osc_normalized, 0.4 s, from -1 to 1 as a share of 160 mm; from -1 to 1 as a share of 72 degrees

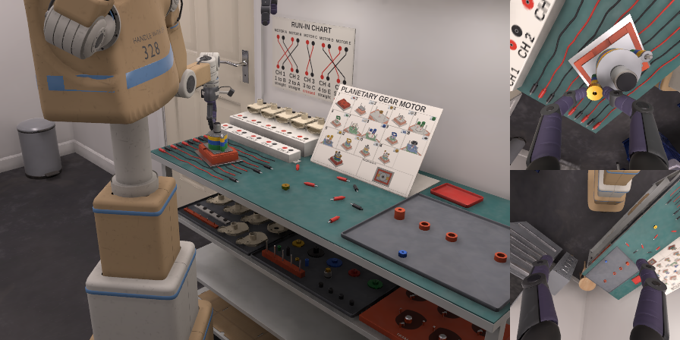R 385 -140 639, 0 0 -100, 0 100 0, 126, tips 0 -74 146, 0 74 147. L 80 642 120, 0 0 -100, 3 -100 0, 20, tips 0 18 145, 0 -18 146. Base. Camera 520 -1330 809, -13 91 -40, 99 14 -1

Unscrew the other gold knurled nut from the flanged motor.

[-0.002, 0.001, 0.001, 0.000, 0.000, 0.000, -1.00, 0.000, 0.000, 0.000, 0.000, 0.000, 0.000, 0.004, -0.001, -0.004, 0.000, 0.001, -0.061, 0.64, 0.000, 0.087, 0.029, 0.000, -0.128, 0.044, 0.000, 0.000, 0.000]
